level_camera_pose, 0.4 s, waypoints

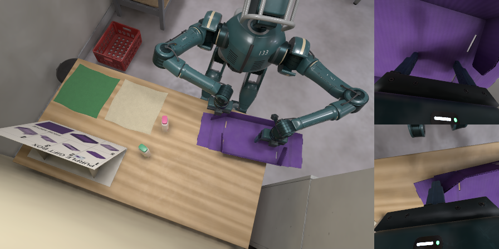R 206 1024 441, 2 100 0, 97 -2 -22, 0. L 453 1048 298, 0 100 -1, 98 0 -22, 89. Base. Camera 1883, 5 94 35, 100 -5 0
R552756360502600500597498478000 L613762325500600499598500478089 B500500500

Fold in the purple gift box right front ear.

R558756350509600498597490478000 L614765325500600499598499478089
